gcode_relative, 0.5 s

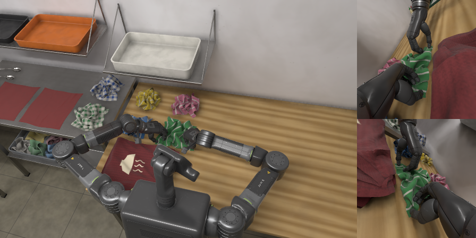R 505 45 17, 8 8 -99, 66 74 11, 21, tips 15 29 124, 21 65 125, 4 65 125, -12 61 122, -28 63 109. L 504 206 17, 6 -10 -99, -56 82 -11, 22, tips 16 -29 124, 21 -65 125, 4 -66 125, -12 -61 122, -28 -63 109. Base. Camera -302 -254 1293, 58 24 -78, 27 -96 -10

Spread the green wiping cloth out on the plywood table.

T1 G91 G1 X-5.4 Y-5.7 Z4.4 A7.4 B-6.4 C-0.4 S21.4
T1 M100 (index) 0.0 -1.6 -0.2
T1 M100 (middle) 0.0 -2.6 -0.3
T1 M100 (ring) 0.0 -2.6 0.0
T1 M100 (little) 0.0 -1.4 0.0
T2 G91 G1 X-3.6 Y5.3 Z4.5 A-7.5 B-5.1 C-4.7 S22.1
T2 M100 (thumb) -0.9 1.1 0.5
T2 M100 (index) 0.0 1.2 0.5
T2 M100 (middle) 0.0 1.9 0.9
T2 M100 (ring) 0.0 3.2 0.0
T2 M100 (little) 0.0 1.4 0.0
